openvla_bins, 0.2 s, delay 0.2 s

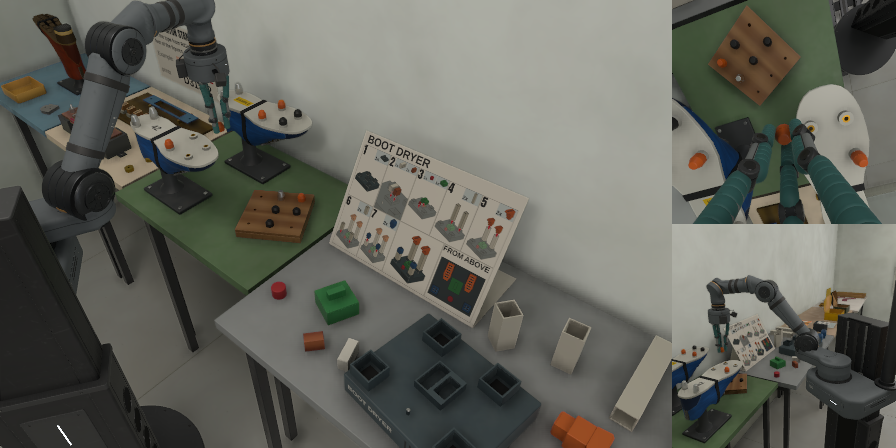R -302 -257 1416, 4 76 65, -30 63 -72, 22. Base. Camera 992, -4 -76 -65

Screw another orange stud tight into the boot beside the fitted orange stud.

106 121 138 126 91 96 37 128 128 128
